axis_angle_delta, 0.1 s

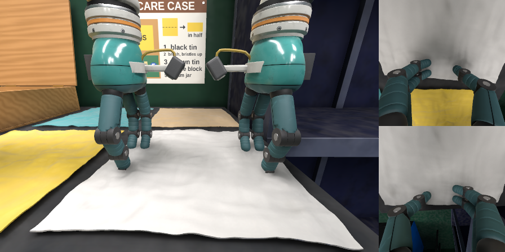R 390 -105 17, 0 0 -100, 100 -3 0, 41, tips 0 -30 145, 12 28 146, -12 28 146. L 396 89 17, 1 0 -100, -100 3 -1, 42, tips 0 30 146, 12 -29 146, -12 -29 146. Base. Head 0 17. Camera 181 0 120, 96 0 -29, 0 -100 0

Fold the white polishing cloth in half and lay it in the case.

right position: 0.0 0.0 -0.3; rotation: 0.06 0.99 0.16 0.2; gripper: 4.2; thumb: 0.0 0.0 0.0; index: 0.0 0.1 0.0; middle: 0.0 0.1 0.0
left position: 0.0 0.0 -0.3; gripper: 4.2; thumb: 0.0 0.0 -0.1; index: 0.0 0.0 0.0; middle: 0.0 0.0 0.0
base: 0.0 0.0 0.0
head: 0.1 -0.1
